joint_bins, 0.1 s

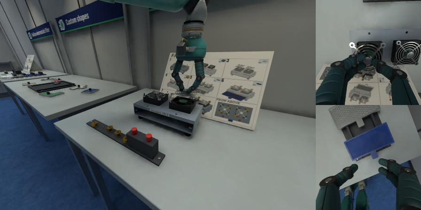R joints 64 101 -45 137 -92 80 -11, 367 -337 194, 25 -9 -96, -36 -93 -1, 47, tips 0 -33 145, 12 31 146, -12 31 146. L joints 99 51 -81 84 -84 84 139, 541 154 150, 1 0 -100, 8 100 0, 12, tips 0 15 145, 12 -15 146, -12 -13 146. Torso joints 467. Base. Head 32 25. Camera 186 49 249, 77 48 -42, 53 -85 0

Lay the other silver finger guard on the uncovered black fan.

128 128 128 128 128 128 128 97 128 128 128 128 128 128 128 128 128 128 128 128 128 128 128 128 0 128 128 128 128 128 128 128 128 128 128 128 128 128 128 128
